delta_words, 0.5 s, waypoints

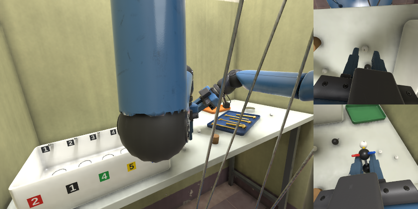R 141 212 646, -79 59 17, -11 -41 90, 19. L 79 263 498, 0 100 0, -98 0 -21, 32. Base. Camera 322, -2 26 97, 100 8 0

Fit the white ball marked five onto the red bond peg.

R right 0 tipaway 0 close 19 L down 45 away 3 B500500500
